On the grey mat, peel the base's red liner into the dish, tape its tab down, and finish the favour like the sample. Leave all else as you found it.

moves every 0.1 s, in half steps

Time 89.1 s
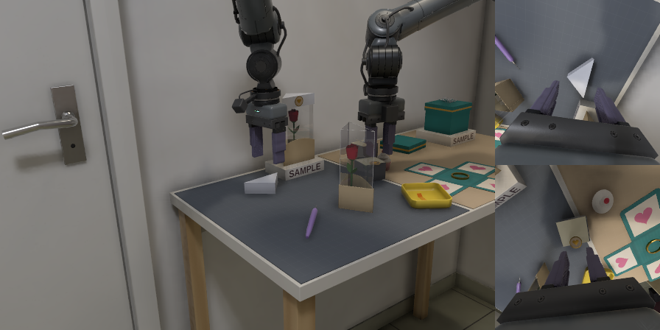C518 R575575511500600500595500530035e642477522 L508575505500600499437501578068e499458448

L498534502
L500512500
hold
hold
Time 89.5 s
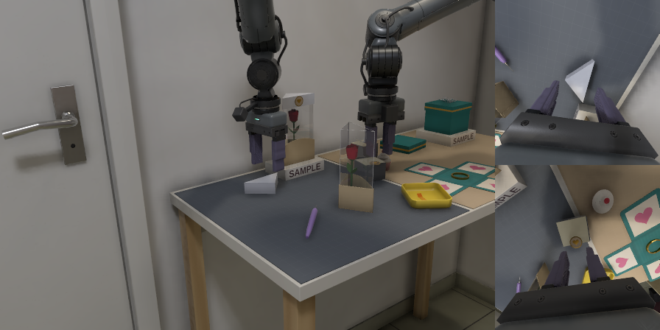C518 R575575511500600500595500530035e642477522 L507578505500600500437500578068e502461449

R502512498500498500500 L502512500
R502524496500496500500 L500526498500502500500
R501526494 L502532498
R500524496500498500500 L500532500500502500500
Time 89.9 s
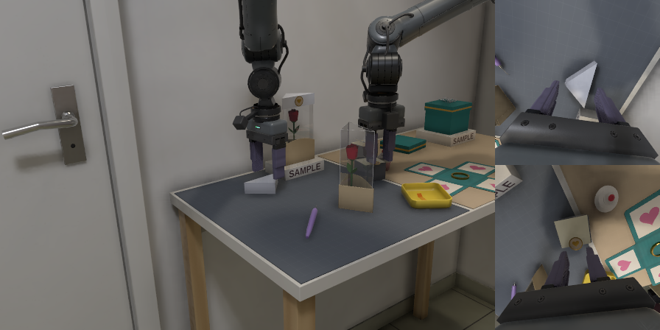C518 R575580510500600500595500532035e642478521 L508583505500600500438500579068e506464450

R500520500 L500532502
R500516500 L500532500
R500510502 L500528498
R498504504 L500524500
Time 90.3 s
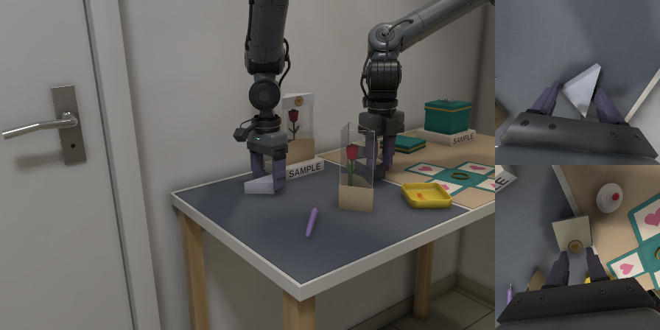C518 R575583510500600500595500532035e641479520 L507590505500600500438500579068e513469451

hold
R498500502 L500504500
R498500502 L498500500
hold
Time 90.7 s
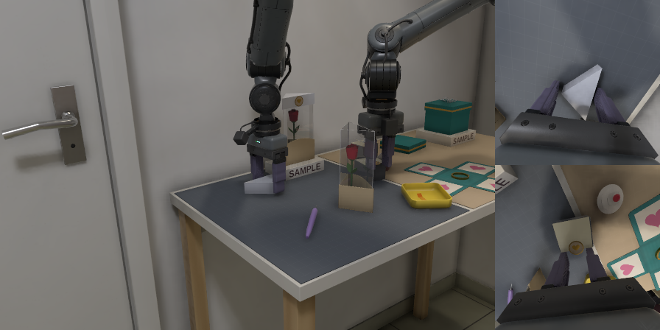C518 R574583511500600500595500532034e640479520 L508591505500600500438500579068e516471452

hold
R500498502500500500497 L500500502500500500497
L500500502500500500496
L500500500
R500500502500500500496 L500500500500500500497
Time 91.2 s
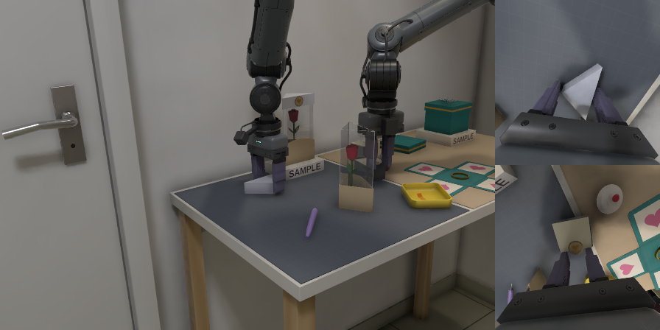C518 R575583511500600500595500532031e641479520 L508591505500600500439500579064e517471452

R498500502 L498498500
R498500502502500500497 L500498500500500500497
L498500500
R498500502500500500497 L498500502500500500497
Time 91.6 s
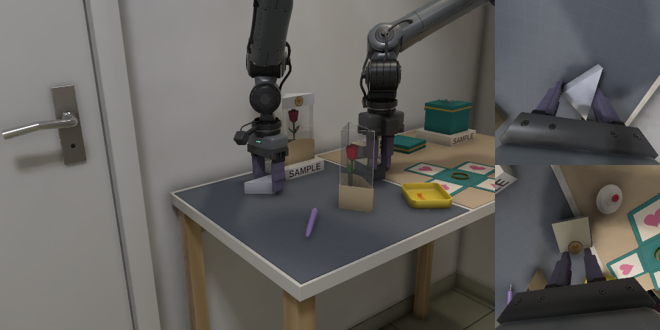C518 R575583511500600500595500532027e640479520 L508591505500600500438500579058e516470452

L500500502
R498500502500500500497 L500500500500500500497
hold
hold
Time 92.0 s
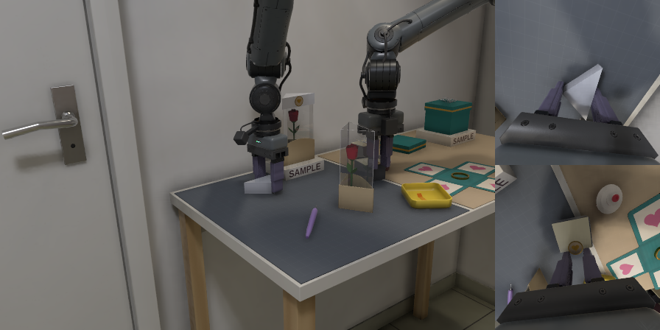C518 R575583511500600500595500532024e640479520 L508591505500600500438500579053e516471452

R498500502500498502496 L500500502500500500497
R498500502500498502509
L500500500500500500496
R498500502502500500500 L498500500500500500509
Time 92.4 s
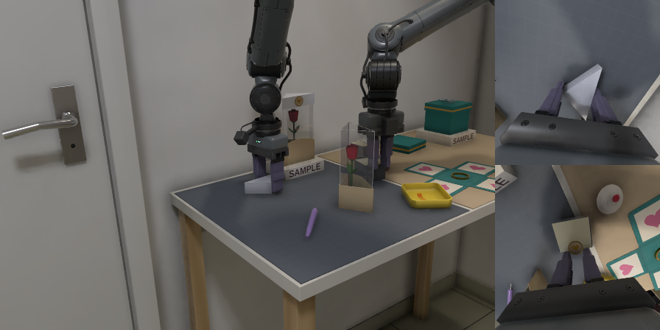C518 R575583511500600499595500532024e641479520 L508591505500600500438500579051e516471452

L498500500500500500509
L500500502500500500509
hold
hold
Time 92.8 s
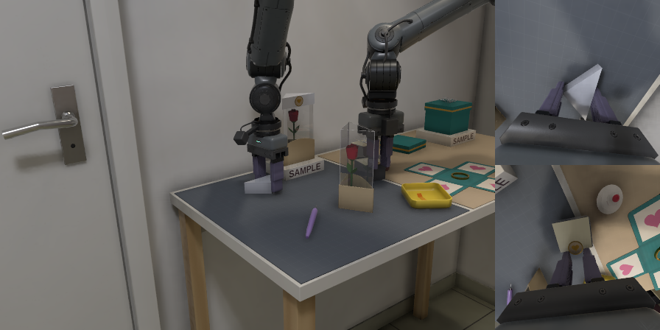C518 R575583511500600500595500532024e640479520 L508591505500600500438500579051e517471452

hold
hold
R498484502 L502472496500504500500e447470491
R498466500500498502500 L505440491500510500500e410446481
R495462492497490510500 L506422481500524500500e407436474
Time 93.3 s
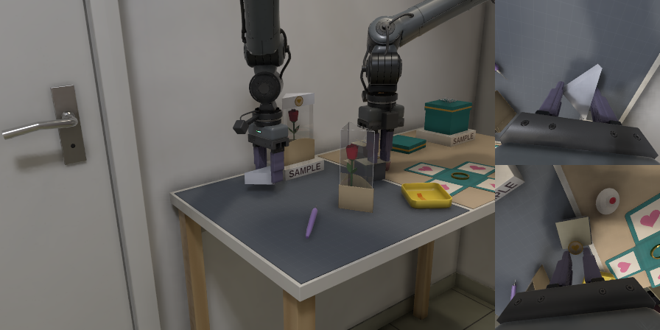C518 R574578511498600500594502534024e642478521 L508583504499600500443500582051e506465450

R498468482492478521500 L519422470500540498500e419434474
R499478476491470529500 L526432463500548498500
R496486476493466533500 L523438465500548500500
R494490479496466537500 L519444470500548500500
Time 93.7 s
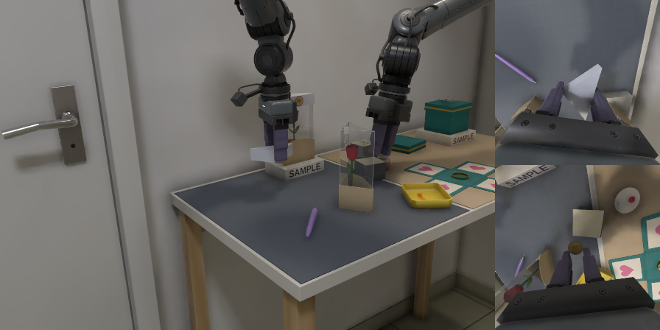C518 R573573506478597493581523554024e654475525 L513568497500600501475499597051e491452445

R494492481498466538500 L517448472498548500500
R496492482500466538500 L519452472498548500500
R494492483500468538500 L517454472500548498500
R494492483502470540500 L515454474500548498500e481456494
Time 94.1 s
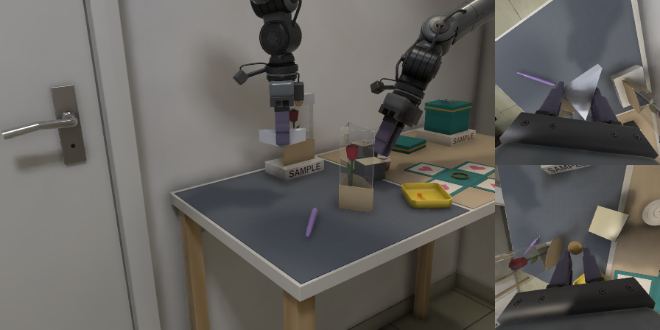C518 R572571502454587484556543571024e668473525 L517557490500600501512499599051e485442442

R494490481506470540500 L517454474498548500500e488452501
R496492482508470539500 L520456476498548500500
R496492484508472541500 L522458476500548500500
R496492484510474541500 L528460477500548500500
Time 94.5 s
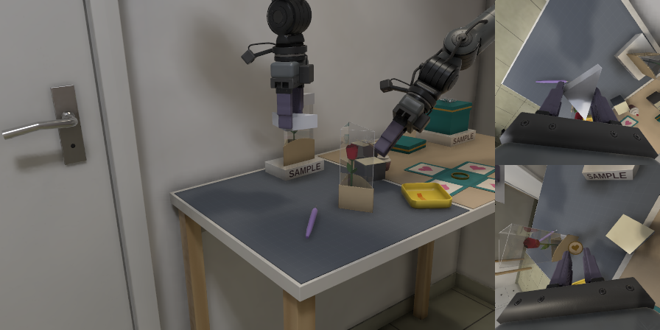C518 R571569498434571476524550583024e676473522 L521547485500600500547500588051e483433442

R496490484513476543500 L536464476500548500500
R498490482515478543500 L544470479500548500500
R498490482517480543500 L552476482498548500500
R498490484517482543500 L561484488498546500500e526486534
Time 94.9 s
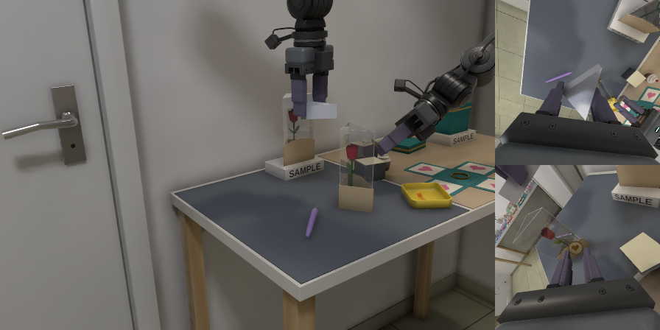C518 R570567494418550471495543590024e679476519 L532541481500600500576500565051e484427444

R498490484517484545500 L567492491500546500500e532490539
R498488482519486544500 L574498492500546498500e536498540
R498488480519488544500 L574504492500542498500e543504542
R500488480519490544500 L560512494500528500500
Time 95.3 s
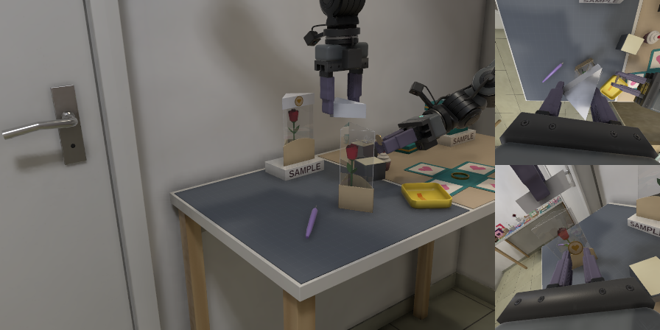C518 R570564491409525468473524593024e678481514 L547541479500600500593500537051e492426453

R500488478521494544500 L538518498500516500500
R499488476521496544500 L518514498
R501486476518498540500
R501492486511498525500
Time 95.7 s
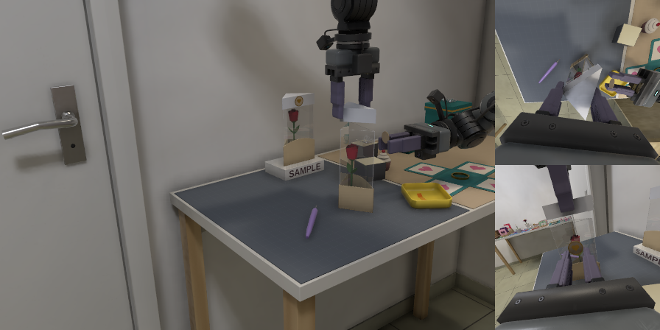C518 R570562485406501467467501594024e675489505 L550543478500600500594500533051e496429456

hold
L500500502
R500500500500500500500
L500502500500500500508
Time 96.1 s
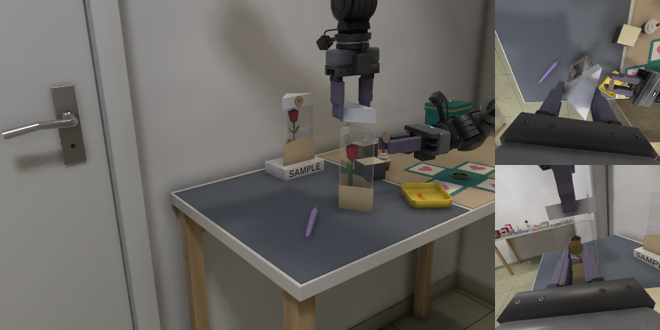C518 R570562485406500466466500594024e674490504 L551543479500600500594500534051e496429456

L500502504492500497500
L503504508483500494500
L503506508483500494500
L501508506485500495500
